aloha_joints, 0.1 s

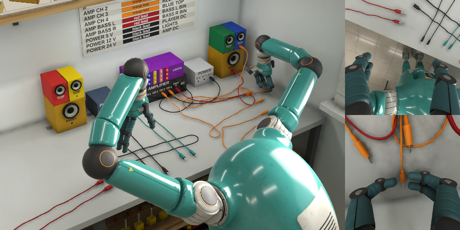R joints 81 121 -67 76 108 -84 12, 357 -704 20, -8 -14 -99, 84 -54 1, 20, tips 0 -19 129, 12 18 131, -12 18 131. L joints 157 74 -73 105 -47 113 -14, 372 167 258, 0 0 -100, 0 -100 0, 126, tips 0 75 145, 12 -74 147, -12 -74 147. Torso joints 325. Base. Camera -489 1175 1231, 49 -67 -56, -80 -59 2
[2.736, 1.297, -1.275, 1.838, -0.814, 1.968, -0.245, 1.00, 0.000, 0.075, 0.145, 0.012, -0.074, 0.147, -0.012, -0.074, 0.147, 1.412, 2.119, -1.176, 1.319, 1.883, -1.466, 0.207, 0.16, 0.000, -0.019, 0.129, 0.012, 0.018, 0.131, -0.012, 0.018, 0.131, 0.325, 0.000, 0.000, 0.000]

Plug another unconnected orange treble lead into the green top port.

[2.736, 1.297, -1.274, 1.838, -0.813, 1.968, -0.245, 1.00, 0.000, 0.075, 0.145, 0.012, -0.074, 0.147, -0.012, -0.074, 0.147, 1.395, 2.109, -1.207, 1.329, 1.895, -1.419, 0.222, 0.16, 0.000, -0.019, 0.129, 0.012, 0.017, 0.131, -0.012, 0.018, 0.130, 0.325, 0.000, 0.000, 0.000]
